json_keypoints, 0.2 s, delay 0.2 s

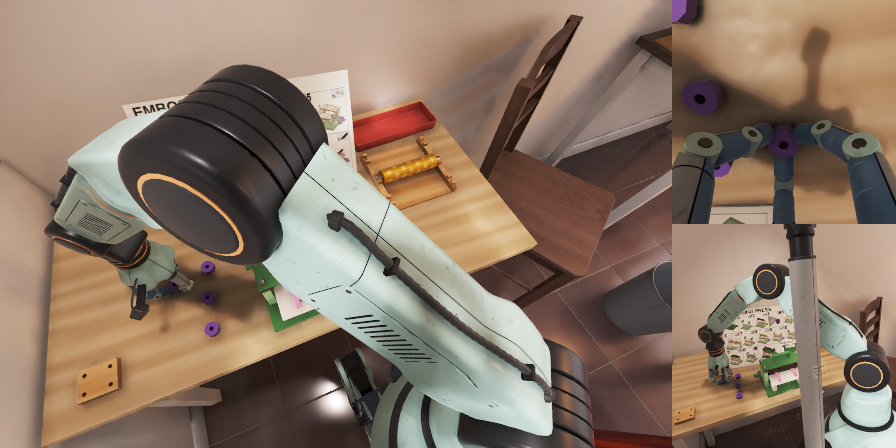R 362 417 22, 0 0 -100, 63 77 0, 22, tips 0 -19 146, 16 9 145, -16 9 145. Base. Head -22 60. Camera 39 185 642, 46 -19 -87, -37 -93 0
{"arm": {"points": [363.0, 417.1, 142.3, 349.3, 400.9, 22.4, 375.7, 433.0, 22.2], "thumb": [0.0, -19.2, 145.5], "index": [16.3, 9.0, 144.9], "middle": [-16.1, 9.1, 144.8]}, "base": [0.0, 0.0, 0.000], "head": [-0.383, 1.048]}

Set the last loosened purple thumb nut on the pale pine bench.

{"arm": {"points": [362.9, 416.4, 140.8, 346.2, 396.8, 20.8, 378.9, 436.8, 20.8], "thumb": [0.0, -25.1, 145.8], "index": [21.3, 11.6, 145.4], "middle": [-21.1, 11.6, 145.3]}, "base": [-0.1, 0.0, 0.000], "head": [-0.382, 1.046]}
